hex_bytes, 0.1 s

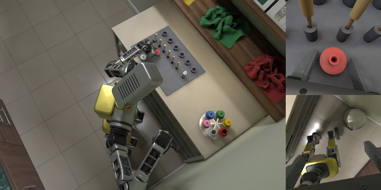R 98 1193 137, 0 100 0, -24 0 -97, 110. L 132 1639 935, 60 77 23, 36 0 -93, 58. Base. Camera 1666, 1 95 32, 100 -1 0

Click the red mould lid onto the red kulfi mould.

800800800800800800000800800800800800800B39800800800
